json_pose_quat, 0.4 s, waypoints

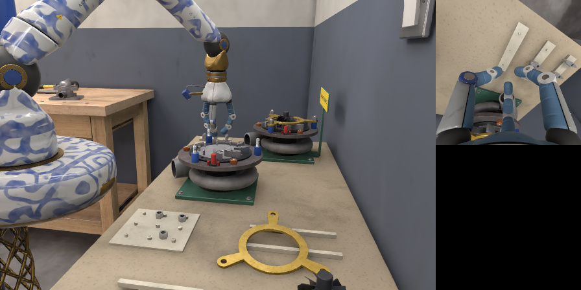R 399 394 75, -1 4 -100, 5 100 4, 26, tips 0 -21 147, 18 11 147, -19 10 147. Base. Camera 580 -574 317, -17 94 -28, 98 18 1
{"arm": {"position": [0.399, 0.394, 0.075], "rotation": [0.004, -0.027, -0.999, -0.019], "gripper": 0.026, "thumb": [0.000, -0.021, 0.147], "index": [0.018, 0.011, 0.147], "middle": [-0.019, 0.010, 0.147]}, "base": [0.000, 0.000, 0.000]}

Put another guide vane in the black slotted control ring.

{"arm": {"position": [0.376, 0.450, 0.050], "rotation": [0.004, 0.277, -0.961, 0.002], "gripper": 0.027, "middle": [-0.019, 0.011, 0.147]}}
